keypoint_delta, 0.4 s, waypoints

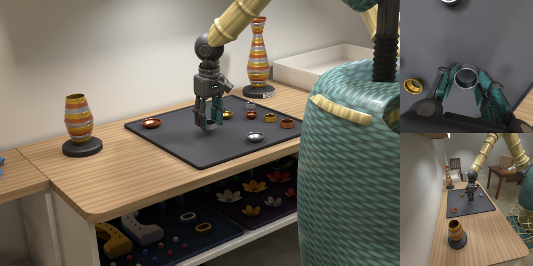R -5 618 1664, -5 100 7, -83 0 -55, 47. Camera 669, -2 37 93, 100 5 0

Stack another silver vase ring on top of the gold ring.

R445450490497499497505499503
